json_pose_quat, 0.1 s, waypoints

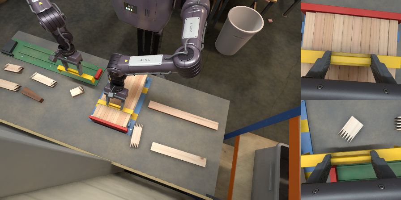R 409 -263 155, 24 0 -97, 0 -100 -1, 69. L 496 0 90, 45 -2 -89, 0 -100 2, 69. Base. Camera 745 230 933, -38 -7 -92, -32 94 6
{"right": {"position": [0.409, -0.263, 0.155], "rotation": [0.003, -0.992, 0.001, -0.123], "gripper": 0.069}, "left": {"position": [0.496, 0.000, 0.090], "rotation": [0.009, 0.973, 0.002, 0.229], "gripper": 0.069}, "base": [0.000, 0.000, 0.000]}

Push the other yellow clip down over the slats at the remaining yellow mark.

{"right": {"position": [0.410, -0.264, 0.154], "gripper": 0.059}, "left": {"position": [0.495, 0.000, 0.087], "rotation": [0.002, 0.975, 0.000, 0.223], "gripper": 0.088}}
